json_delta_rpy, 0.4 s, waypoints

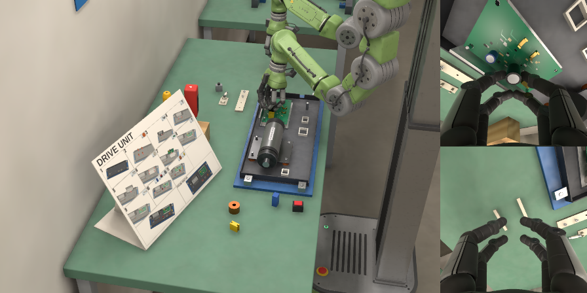R 414 -325 120, 0 0 -100, 41 91 0, 21, tips 19 -19 146, 18 19 147, -18 19 147, -18 -19 147. L 405 -27 65, 16 11 -98, -67 74 -3, 22, tips 18 18 146, 18 -19 147, -18 -7 142, -18 6 142. Base. Camera 201 1750 1246, 17 -78 -61, -98 -20 -2

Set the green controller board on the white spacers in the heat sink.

{"right": {"position": {"x": 0.3, "y": 0.3, "z": 0.1}, "thumb": {"thumb_x": 0.0, "thumb_y": -0.1, "thumb_z": 0.0}, "index": {"index_x": 0.0, "index_y": 0.3, "index_z": -0.5}, "middle": {"middle_x": 0.0, "middle_y": 0.4, "middle_z": -0.1}, "ring": {"ring_x": 0.0, "ring_y": 0.2, "ring_z": 0.0}}, "left": {"position": {"x": 0.0, "y": 0.2, "z": -1.1}, "rotation": {"roll": 0.1, "pitch": 0.0, "yaw": 0.0}, "grip": 0.20, "thumb": {"thumb_x": 0.0, "thumb_y": 1.7, "thumb_z": -1.2}, "index": {"index_x": 0.0, "index_y": -1.9, "index_z": -0.2}, "middle": {"middle_x": 0.0, "middle_y": -5.1, "middle_z": 0.7}, "ring": {"ring_x": 0.0, "ring_y": 5.0, "ring_z": 0.6}}, "base": {"forward": -0.5, "left": -0.2, "turn_left": 0.0}}
